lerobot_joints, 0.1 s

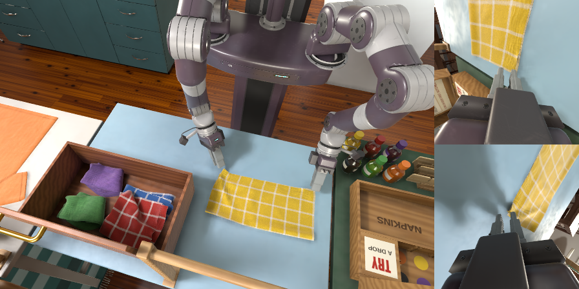R joints -7 44 54 98 -30 -48 -106, 362 -69 834, 38 42 -83, 53 64 56, 18. L joints 24 62 26 123 -14 -63 -103, 364 269 844, 56 1 -83, -83 0 -56, 16. Torso joints 811. Base. Camera 810 39 1657, -53 -14 -84, -27 96 1
{"right_j1.pos": -6.9, "right_j2.pos": 44.4, "right_j3.pos": 54.4, "right_j4.pos": 97.8, "right_j5.pos": -30.0, "right_j6.pos": -47.9, "right_j7.pos": -106.5, "right_grip.pos": 19, "left_j1.pos": 23.5, "left_j2.pos": 62.0, "left_j3.pos": 25.8, "left_j4.pos": 122.7, "left_j5.pos": -13.8, "left_j6.pos": -63.5, "left_j7.pos": -103.3, "left_grip.pos": 17, "t1.pos": 810.6, "forward.pos": 0.0, "left.pos": 0.0, "turn_left.pos": 0.0}

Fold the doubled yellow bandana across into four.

{"right_j1.pos": -4.7, "right_j2.pos": 41.8, "right_j3.pos": 55.2, "right_j4.pos": 100.5, "right_j5.pos": -31.1, "right_j6.pos": -48.4, "right_j7.pos": -107.9, "right_grip.pos": 19, "left_j1.pos": 24.0, "left_j2.pos": 60.1, "left_j3.pos": 26.5, "left_j4.pos": 125.0, "left_j5.pos": -14.0, "left_j6.pos": -64.4, "left_j7.pos": -103.8, "left_grip.pos": 17, "t1.pos": 810.6, "forward.pos": 0.0, "left.pos": 0.1, "turn_left.pos": 0.0}
